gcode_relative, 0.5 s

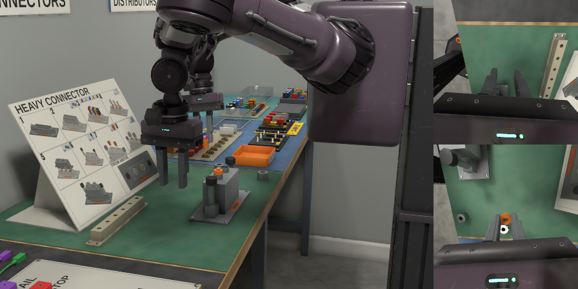R 436 -184 113, -13 16 -98, 99 6 -12, 18. L 371 216 132, 0 0 -100, 100 -8 0, 31. Base. Camera 11 1108 464, 28 -92 -26, -96 -29 0

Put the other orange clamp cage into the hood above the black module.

T1 G91 G1 X-71.6 Y101.2 Z24.9 A-0.2 B5.2 C-0.1 S0.2
T2 G91 G1 X0.1 Y0.5 Z-0.1
